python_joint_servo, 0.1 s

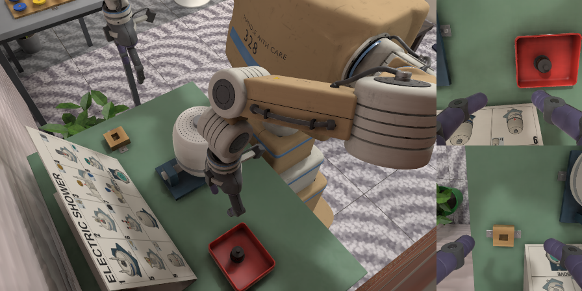R joints 138 23 -120 109 -67 36 82, 369 -209 247, 0 0 -100, 1 100 0, 70, tips 0 -43 146, 0 43 147. L joints 127 25 -118 111 -67 25 84, 370 203 185, 0 -1 -100, 1 100 -1, 44, tips 0 31 146, 0 -30 146. Torso joints 462. Base. Camera 565 477 831, -33 -49 -80, -83 56 0
right.servo_j([2.409, 0.406, -2.103, 1.900, -1.171, 0.633, 1.432])
right.gripper.move(0.070)
right.move_thumb(0.000, -0.043, 0.146)
right.move_index(0.000, 0.043, 0.147)
left.servo_j([2.214, 0.429, -2.052, 1.946, -1.169, 0.436, 1.467])
left.gripper.move(0.044)
left.move_thumb(0.000, 0.031, 0.146)
left.move_index(0.000, -0.030, 0.146)
torso.move(0.462)
base.move(0.000, 0.000, 0.000)

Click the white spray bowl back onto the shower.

finish()
